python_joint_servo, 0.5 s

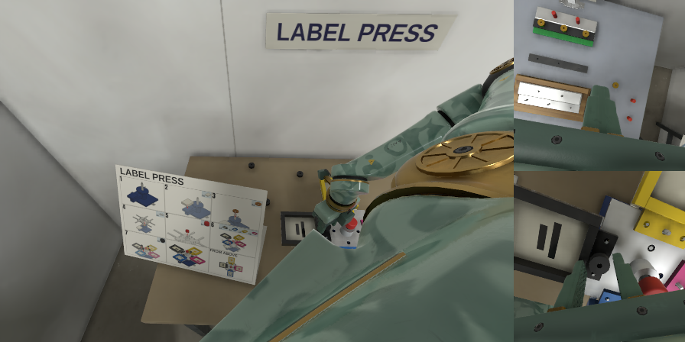R joints 47 90 -105 124 -148 52 51, 175 -418 127, 1 0 -100, -20 -98 0, 35. L joints -30 67 52 131 113 -135 -68, 301 518 423, 30 30 -90, 71 -70 1, 0. Torso joints 516. Base. Head -43 49. Camera 79 -53 731, 48 -45 -76, -68 -73 0
right.servo_j([0.824, 1.577, -1.832, 2.171, -2.576, 0.905, 0.895])
right.gripper.move(0.035)
left.servo_j([-0.518, 1.169, 0.915, 2.294, 1.965, -2.354, -1.195])
left.gripper.move(0.000)
torso.move(0.516)
base.move(0.000, 0.000, 0.000)
head.move(-0.748, 0.857)

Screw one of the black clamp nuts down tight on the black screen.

right.servo_j([0.771, 1.581, -1.777, 2.167, -2.555, 0.894, -0.234])
head.move(-0.747, 0.857)
